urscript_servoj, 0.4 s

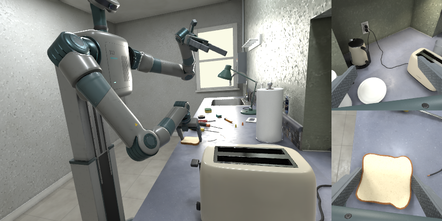R joints 32 1 -71 99 -146 76 -5, 407 240 933, 6 51 -86, 99 -11 0, 104. L joints 63 49 -33 141 63 -79 -132, 570 147 1418, 70 -55 -45, -56 -82 12, 128. Torso joints 927. Camera 597 -780 1336, -31 93 -20, 95 29 -9
servoj([0.5533, 0.0131, -1.2422, 1.7353, -2.5493, 1.3285, -0.0876]) # right
rq_move(48) # right
servoj([1.0999, 0.8592, -0.5810, 2.4551, 1.0941, -1.3710, -2.3095]) # left
rq_move(0) # left
set_torso([0.927])

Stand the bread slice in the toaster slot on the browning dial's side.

servoj([0.5501, 0.1069, -1.2465, 1.8308, -2.4850, 1.3235, -0.1464]) # right
servoj([1.1018, 0.8570, -0.5825, 2.4554, 1.0928, -1.3733, -2.3080]) # left
